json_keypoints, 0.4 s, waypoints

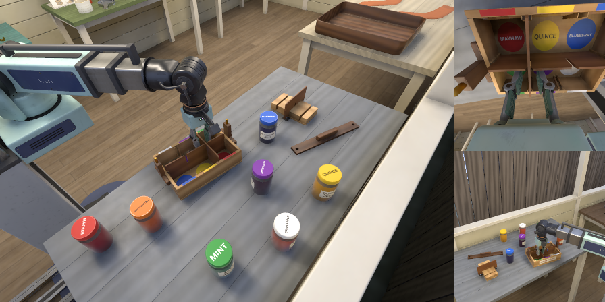R 324 -502 73, 0 0 -100, -98 20 0, 28. Base. Camera 10 -925 621, 46 46 -76, 66 -75 -6
{"arm": {"points": [324.1, -502.5, 192.9, 347.4, -507.1, 72.8, 300.4, -497.4, 72.9]}, "base": [0.0, 0.0, 0.000]}

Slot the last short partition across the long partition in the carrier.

{"arm": {"points": [324.4, -502.6, 217.0, 347.4, -506.9, 96.9, 300.3, -497.7, 97.1]}, "base": [-0.4, -0.1, 0.000]}
